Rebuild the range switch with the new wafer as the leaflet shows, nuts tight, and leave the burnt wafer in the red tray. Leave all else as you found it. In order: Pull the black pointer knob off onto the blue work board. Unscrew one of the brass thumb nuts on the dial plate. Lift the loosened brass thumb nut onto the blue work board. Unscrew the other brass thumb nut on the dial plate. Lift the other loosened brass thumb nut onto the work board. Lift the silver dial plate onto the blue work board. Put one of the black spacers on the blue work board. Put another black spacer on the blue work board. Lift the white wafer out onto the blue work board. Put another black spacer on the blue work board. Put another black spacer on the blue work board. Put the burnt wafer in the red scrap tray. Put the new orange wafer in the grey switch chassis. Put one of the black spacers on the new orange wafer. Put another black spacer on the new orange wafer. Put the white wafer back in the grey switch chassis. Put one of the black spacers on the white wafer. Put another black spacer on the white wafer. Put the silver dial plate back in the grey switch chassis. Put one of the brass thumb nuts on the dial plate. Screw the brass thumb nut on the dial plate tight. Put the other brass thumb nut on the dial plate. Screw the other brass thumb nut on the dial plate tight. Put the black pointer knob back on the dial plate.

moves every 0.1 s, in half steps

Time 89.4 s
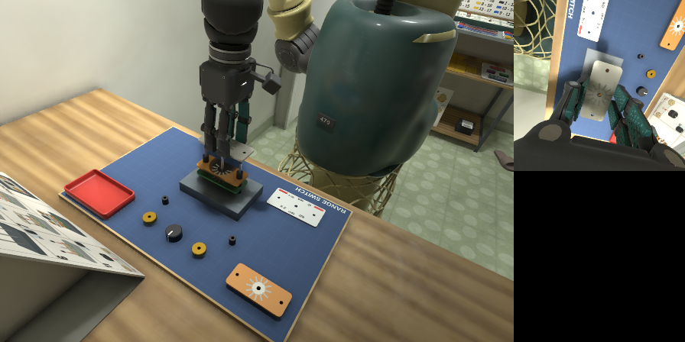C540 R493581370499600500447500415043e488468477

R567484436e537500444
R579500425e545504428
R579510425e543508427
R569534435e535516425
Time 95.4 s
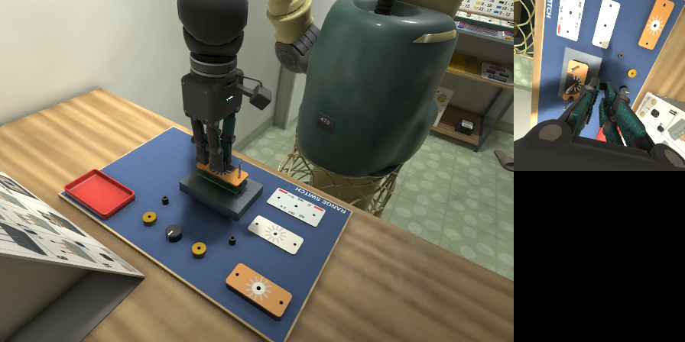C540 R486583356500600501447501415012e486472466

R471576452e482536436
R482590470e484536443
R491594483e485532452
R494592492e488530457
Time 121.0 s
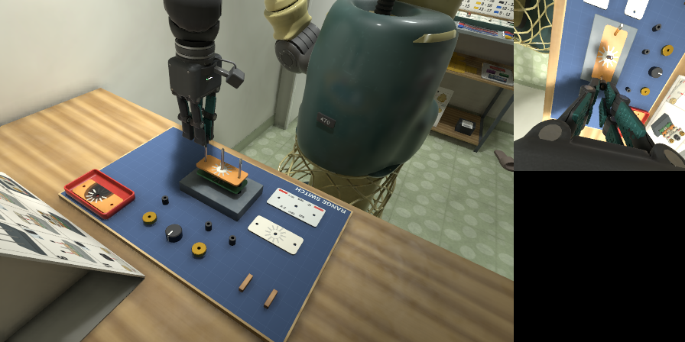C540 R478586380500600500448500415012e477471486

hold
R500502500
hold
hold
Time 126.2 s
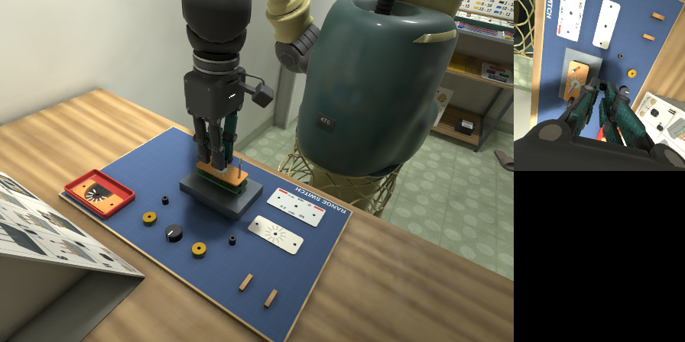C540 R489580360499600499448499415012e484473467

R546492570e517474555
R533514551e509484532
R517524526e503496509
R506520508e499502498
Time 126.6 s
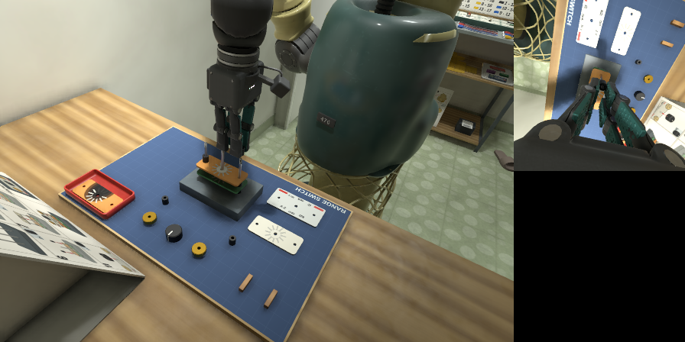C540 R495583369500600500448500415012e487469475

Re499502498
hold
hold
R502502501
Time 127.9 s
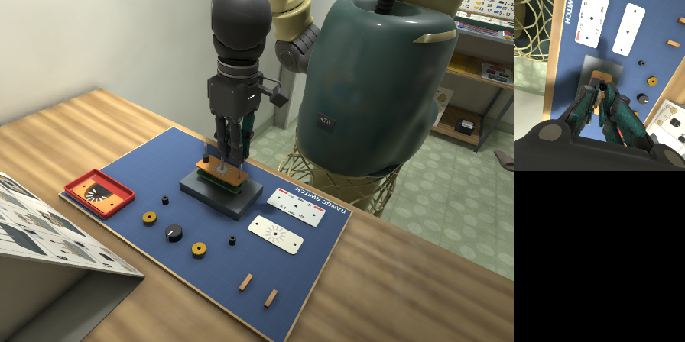C540 R496587369500600500448500415012e487470473

R500544500e494510477
R501550498e495510475
R502540501e496508478
R502526501499500502500e498506487
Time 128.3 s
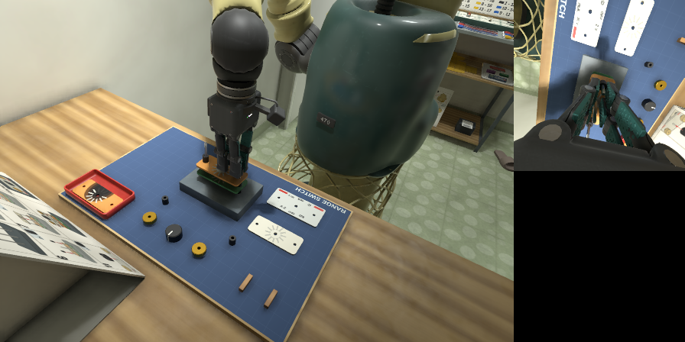C540 R496596369500600500448500415012e485472469

R500510500499500502515e500502494
R500502500500500500510e501500498
Re501500498
hold
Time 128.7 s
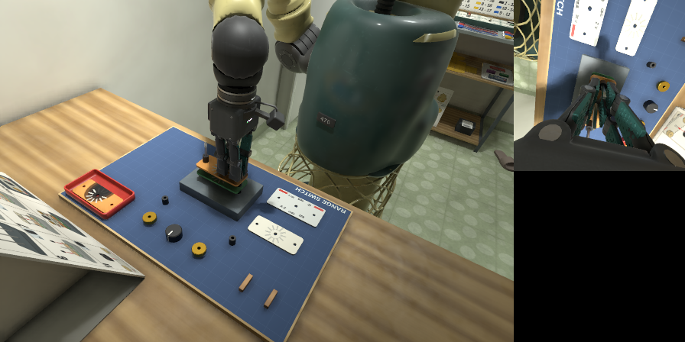C540 R496598369499600500448500415012e485472468

hold
hold
hold
hold
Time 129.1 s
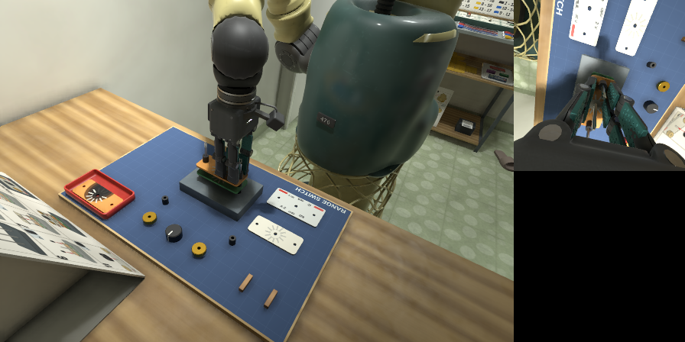C540 R496598369499600500448500415022e485472468

R502492501
R502464501
R501434498e505488533
R503424497e505488533
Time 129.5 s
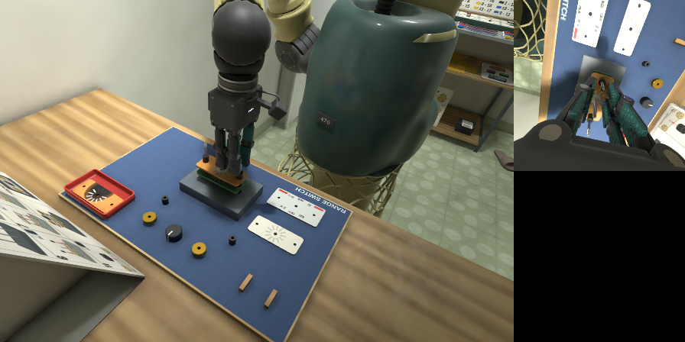C540 R496593369499600500447500415022e486470472

R509438490e509490519
R531458467e521494485
R554480445502500501536e533500453
R566498434e538506434
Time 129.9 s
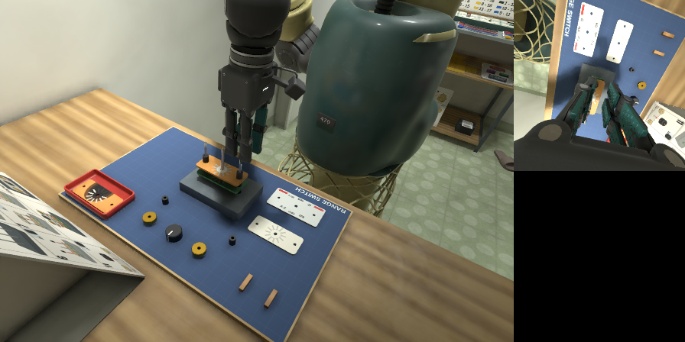C540 R500581364499600500448500415022e491469469

R569514431e539510426
R563536437e533516424
R551562446e527524424
R537582461e518528432
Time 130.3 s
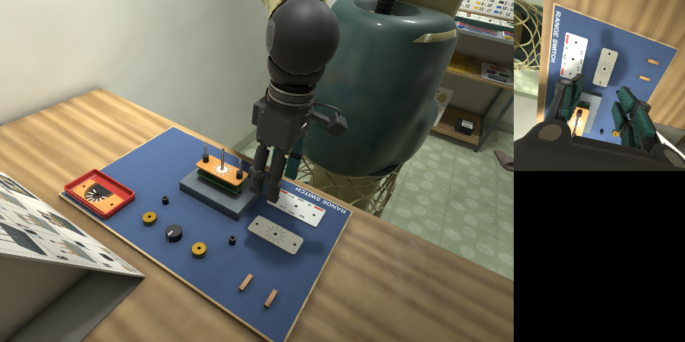C540 R515588349499600501448501415058e498473452

R524590476e509528440
R512586489e504526451
R504572495e502520465
R500542500498500499500
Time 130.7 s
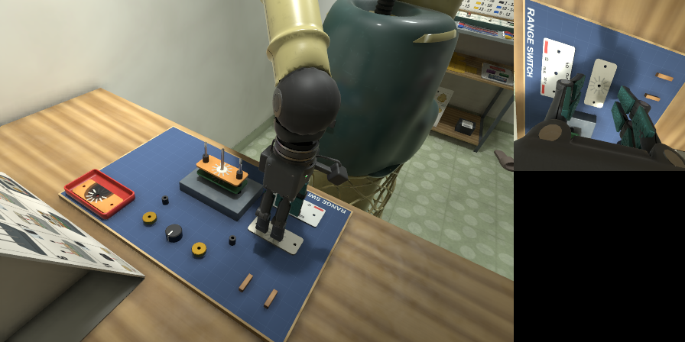C540 R519606345499600501447501415058e500478441

hold
hold
hold
R500524500500500500496
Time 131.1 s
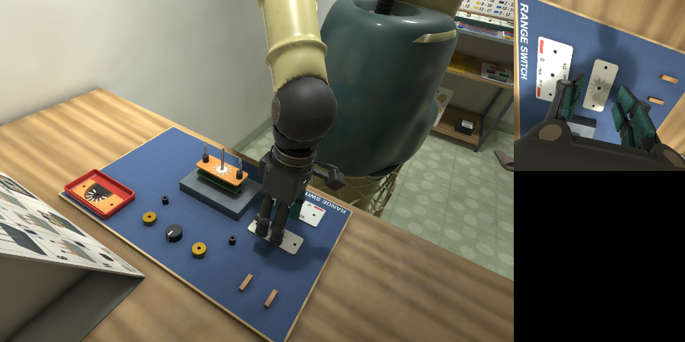C540 R519608345499600501448500415058e500479440

R499542502
R500538500
R500520500
R501508502
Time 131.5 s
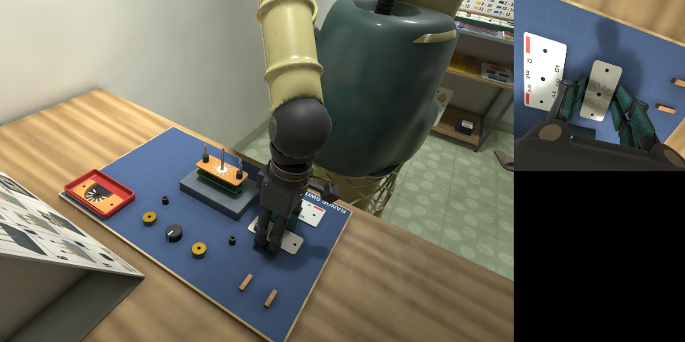C540 R519615345499600501448500415054e501481436

hold
hold
R500502500500500500490
R500502500500500500490
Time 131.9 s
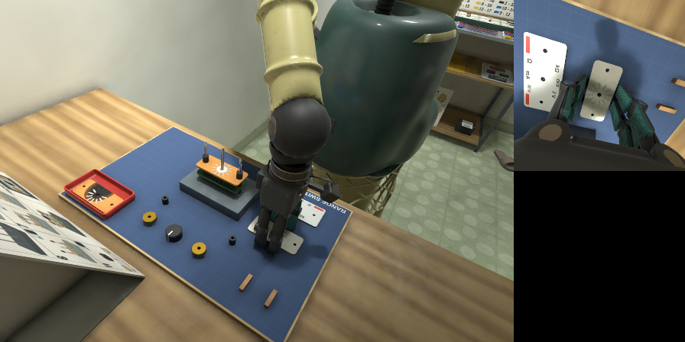C540 R519615345499600500448500415045e501481437

R500502500500500500460
R502504501500500500490
R502504501500500500490
R502504501500500500490
R502500501e494502500
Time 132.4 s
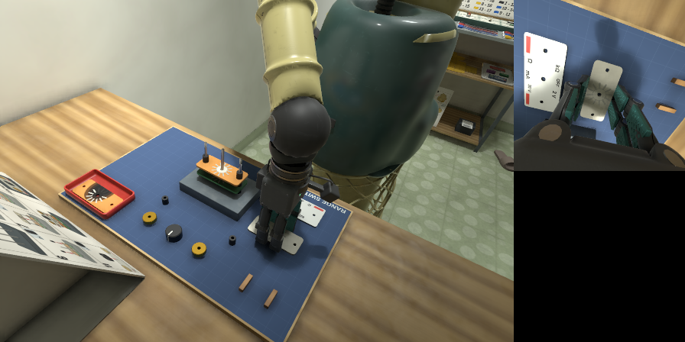C540 R519615345499600500447500415043e501481437

R502482501e493496510
R500456500e497486524
R497424503e499476539
R494408507e498470549
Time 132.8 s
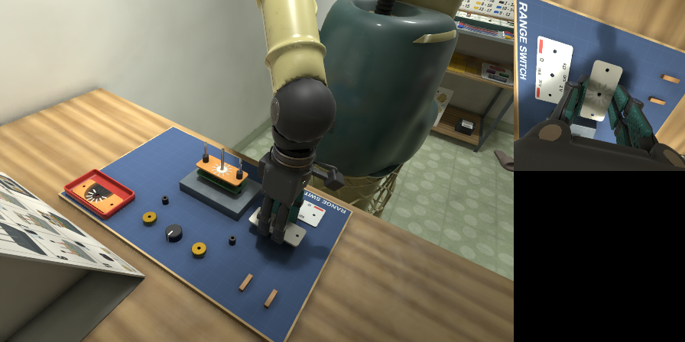C540 R519608346499600500447500415043e500478442

R486402512e494470557
R477406522e486472561
R462418537e478474568
R448436549e473480571
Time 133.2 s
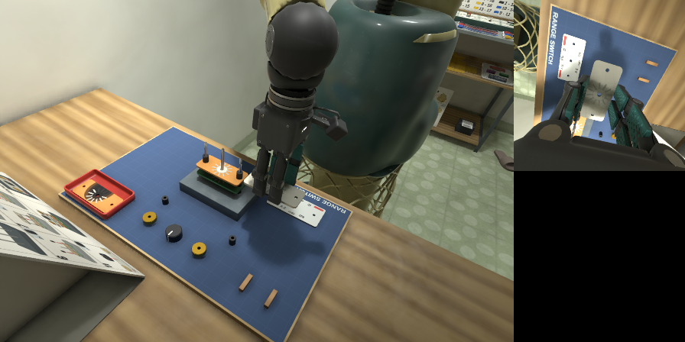C540 R513585351499600500447500415043e497471456

R437464558e464486571
R431484565e460492570
R428498566e459496567
R431504565e463498562
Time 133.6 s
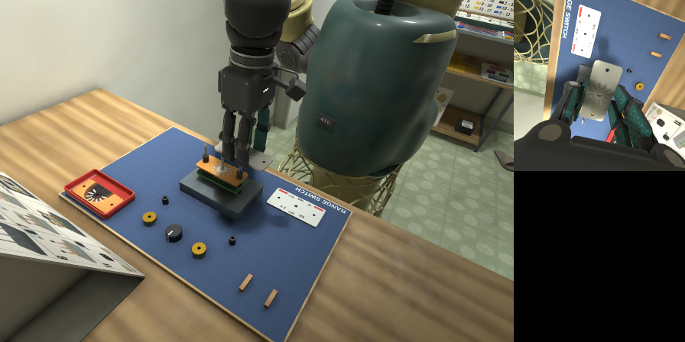C540 R501580363500600500447500415043e488469472

R448512549e473500542
R468520530e484502520
R486514511e494502505
R497506503
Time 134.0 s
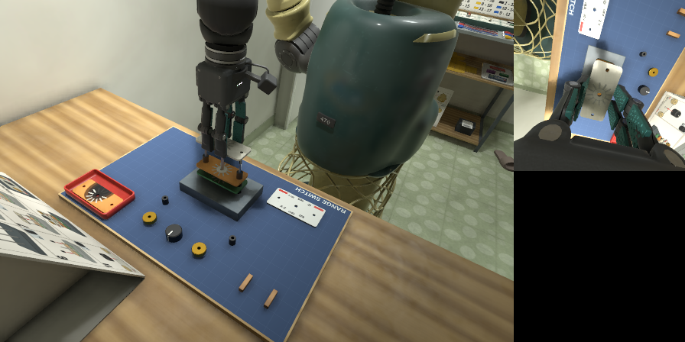C540 R490583372500600500447500415043e484469479

hold
hold
hold
R501502498
R501508498
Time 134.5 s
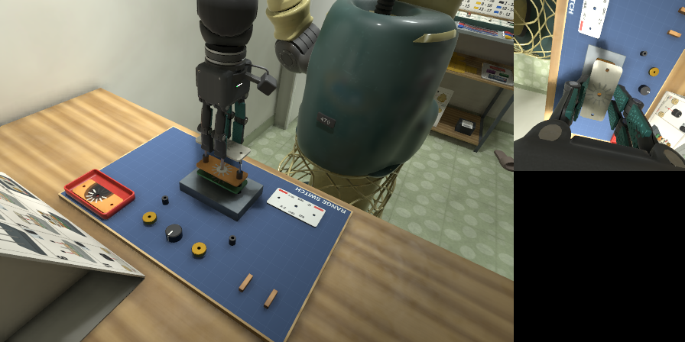C540 R490584372500600500447500415043e484469478

R500514500
R502516501
R502518501
R500528500e493506488
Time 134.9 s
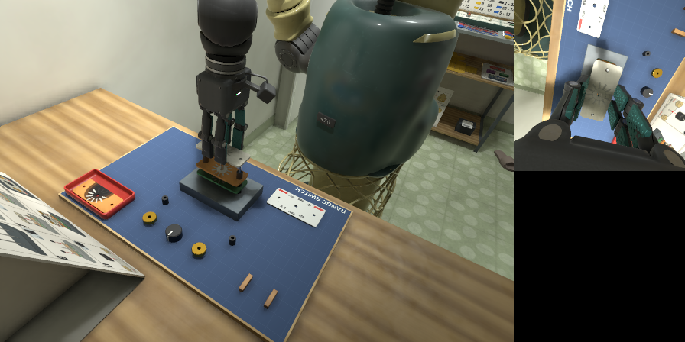C540 R491588372500600500447500415043e484470477

R500536500e492510485
R500532500e496508486
R502522501e497504489
R500510500
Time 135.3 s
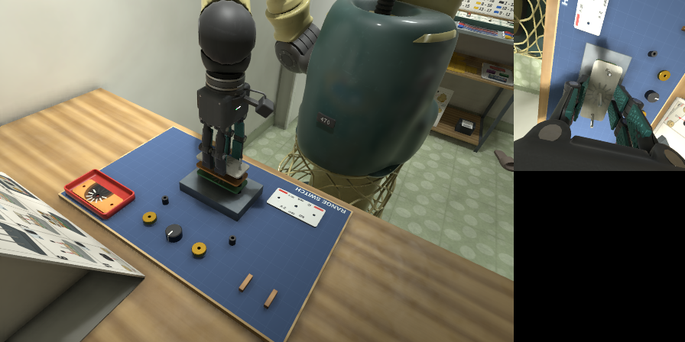C540 R491594372500600500447500415043e483472474

R500504500
hold
hold
hold
R500500500500500500515
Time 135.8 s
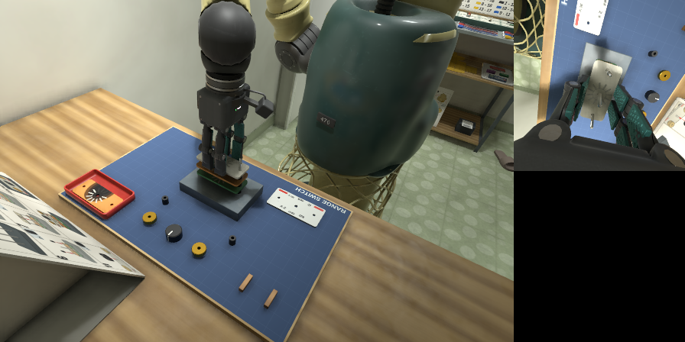C540 R491594372500600500447500415043e483471473

R500502500500500500511
hold
hold
R500498500
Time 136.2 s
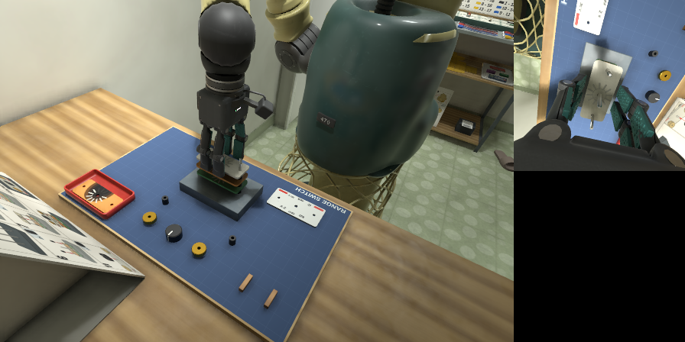C540 R491595373500600500447500415054e483472473

R500476500
R500442500e506488529
R489430497e501492532
R471444491e491500522
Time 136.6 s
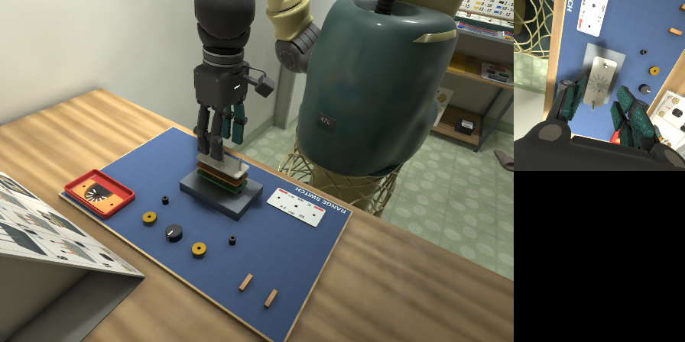C540 R489583372499600500447500415054e483470478

R441468482e475512507
R411488476500500500484e460522494
R399514474e455530482
R406538474e454536472
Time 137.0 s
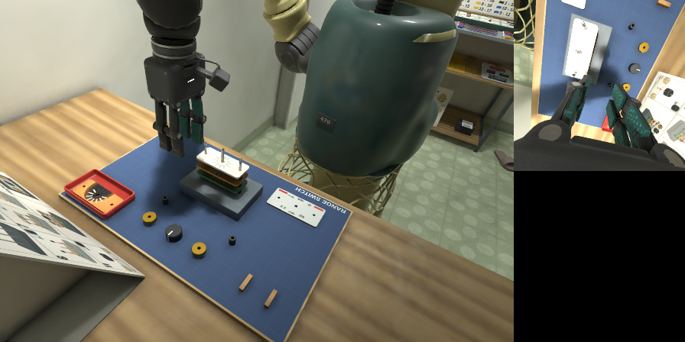C540 R470583367500600500447500415038e475474478

R423564477e458538465
R444588485e464538460
R469596493e472534460
R487588496e482528463
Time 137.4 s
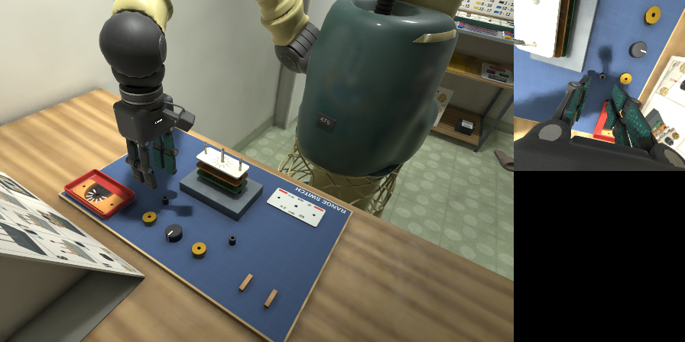C540 R459601364500600501447501415038e467483470

R497558497e491516474
R500524500e499506489
Re501500498
hold
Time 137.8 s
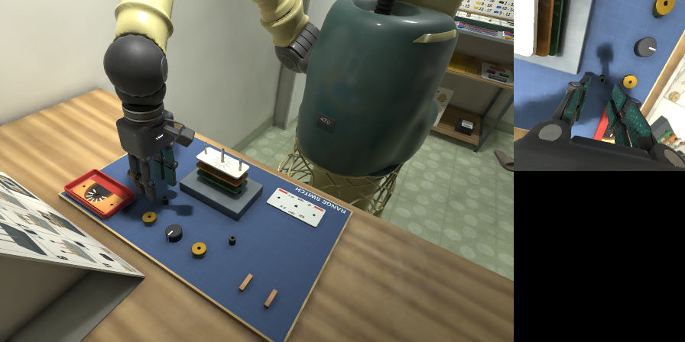C540 R459606364500600500447500415038e466485466

hold
hold
R502520499500500500484
R502540499
R502538499
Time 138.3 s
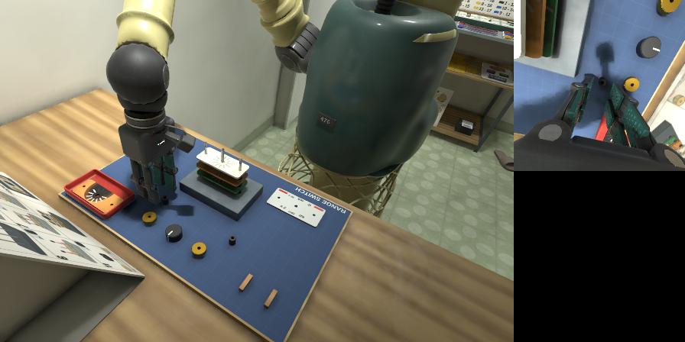C540 R459609364500600500447500415032e465486464

R502524501e494510492
hold
hold
hold
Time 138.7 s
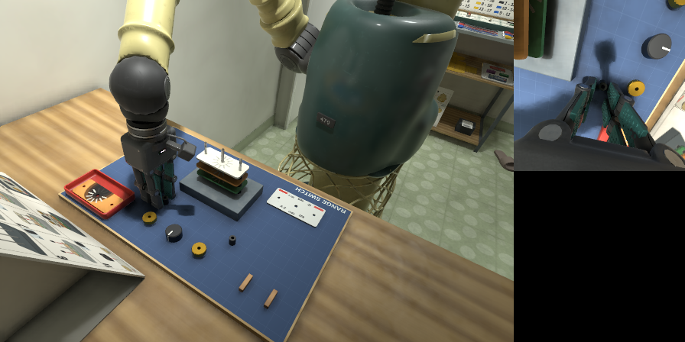C540 R459614364500600500448500415022e465487463

R500500500500500500478
R500500500
hold
hold
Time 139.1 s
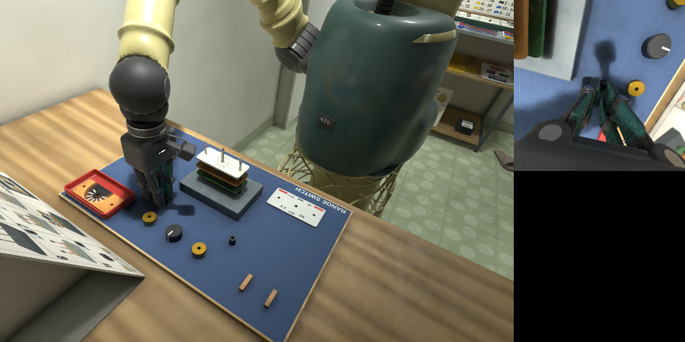C540 R459614364500600500448500415011e464487463

R500488500
R500468500
R502440501e509480526
R505416504e513474535
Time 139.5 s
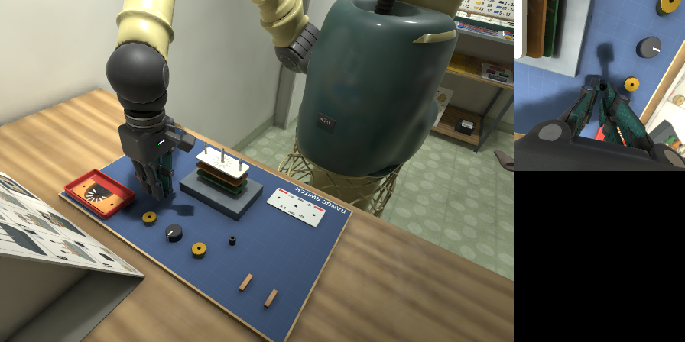C540 R459607364500600500447500415011e466485466

R510404507e518470543
R516404515e522470544
R528412525e527466550
R545426538e530464555
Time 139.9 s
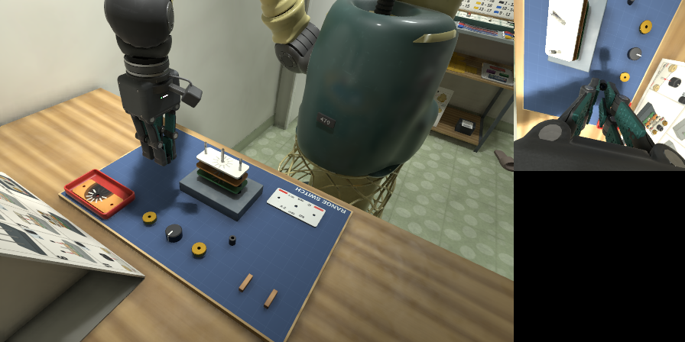C540 R463586368500600500447499415011e471478477

R558452551502500501500e532466555
R566480557e531470551
R559504549e521480535
R535520529
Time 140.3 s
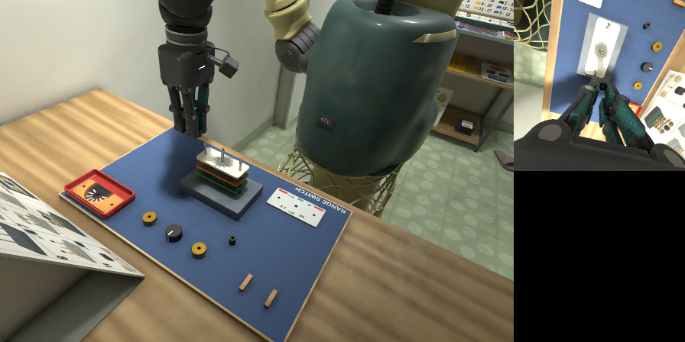C540 R476581379499600500447499415011e478471487

R514524510
R504514501
R502502501
hold
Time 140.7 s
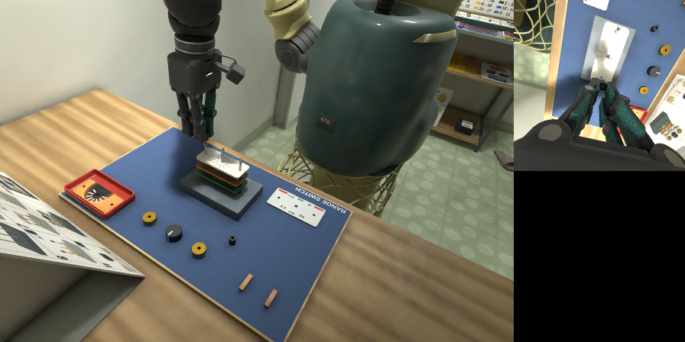C540 R478584380499600500447500415011e478471487

hold
R500502500
R502504501
R502508501
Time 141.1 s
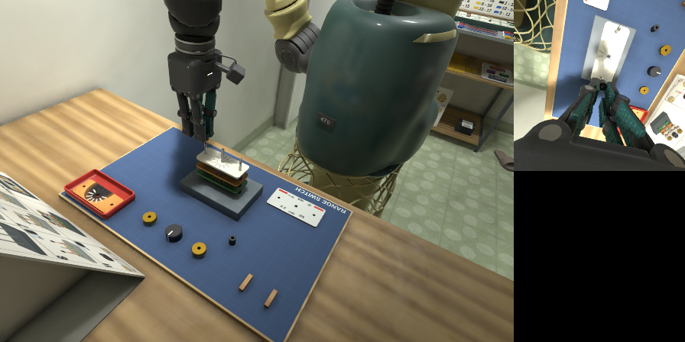C540 R478584380499600500447500415011e478471487

R500512500
R500514500
R500512500
hold
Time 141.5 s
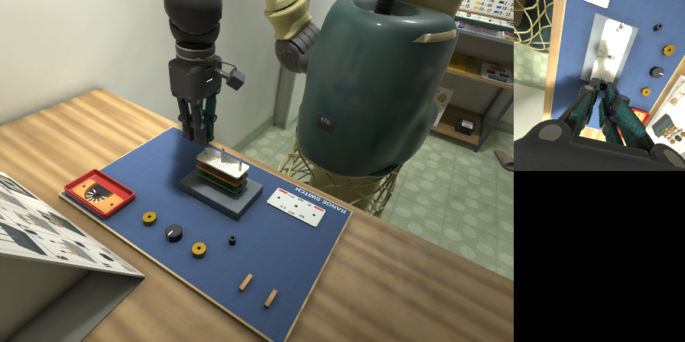C540 R478587380499600501447500415011e477471486

hold
hold
R502520501e492506491
R502538501e490510485
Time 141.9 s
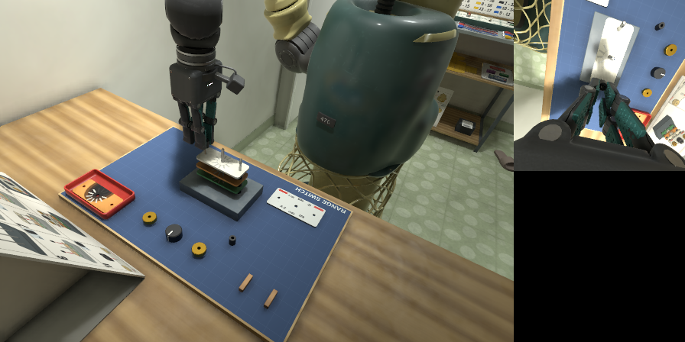C540 R478590380499600500447500415011e477472485

R500532500
R500514500500498500515
R502502501500500500510
R502500501500500500500
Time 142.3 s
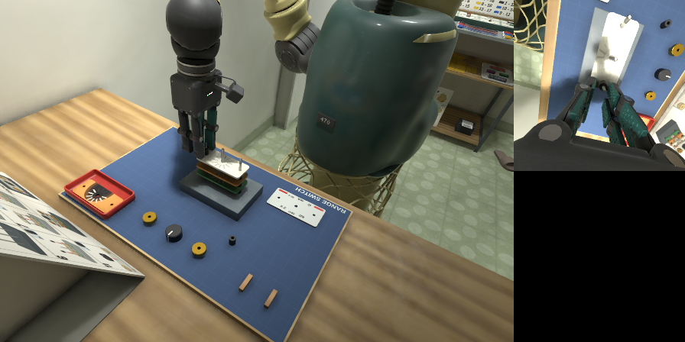C540 R478593381499600500448500415022e476473483

hold
R500494500
R500466500
R501440496e510490524
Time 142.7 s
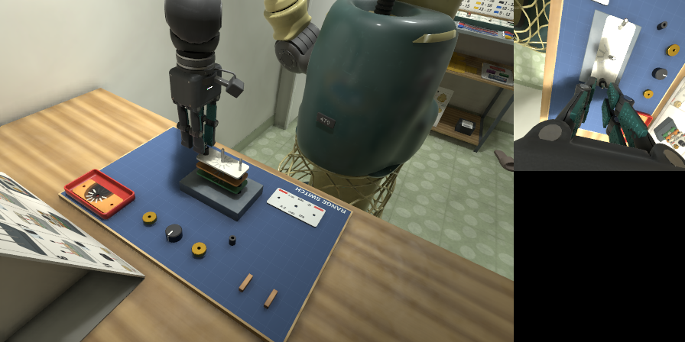C540 R478590380499600500448500415021e477472485

R510440480e510492507
R518460460e513496477
R529482431e519502443
R541494412500500500516e522508419
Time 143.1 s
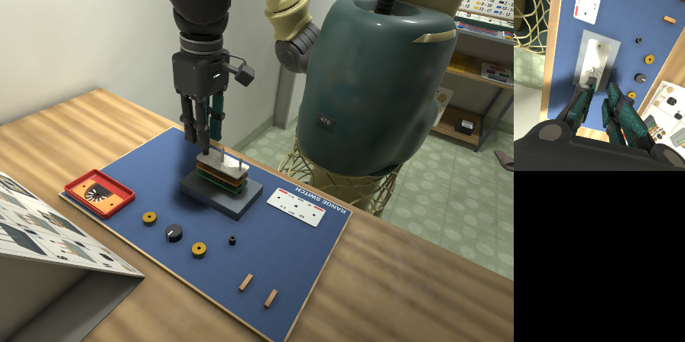C540 R483580369499600500448500415021e480471480

R545502405e525514409
R543508404e525518409
R538530413e521524410
R536554423e516530413
